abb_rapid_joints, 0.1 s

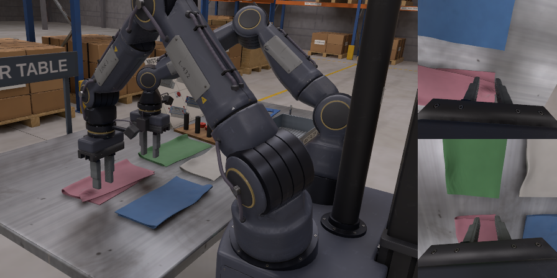R joints -5 55 14 75 -35 62 -63, 566 -91 59, 0 0 -100, -99 -11 0, 32. L joints -24 48 -20 88 -7 49 19, 525 131 59, 0 1 -100, -9 100 1, 33. Torso joints 540. Base. Camera -159 743 491, 50 -80 -33, -84 -54 5
T_ROB_R: MoveAbsJ [-5.3,54.9,13.6,74.5,-35.2,61.6,-62.6], vmax, fine, tool0;
T_ROB_R: g_MoveTo 31.6;
T_ROB_L: MoveAbsJ [-23.6,48.3,-20.4,87.6,-6.7,49.2,18.7], vmax, fine, tool0;
T_ROB_L: g_MoveTo 33.0;
Set_torso [540.3];
Set_base [0.0,0.0,0.0];

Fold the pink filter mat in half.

T_ROB_R: MoveAbsJ [-5.2,56.0,13.3,74.6,-35.6,60.4,-62.3], vmax, fine, tool0;
T_ROB_L: MoveAbsJ [-23.1,49.4,-20.3,88.1,-6.7,47.7,18.6], vmax, fine, tool0;
Set_base [0.0,-0.1,0.0];
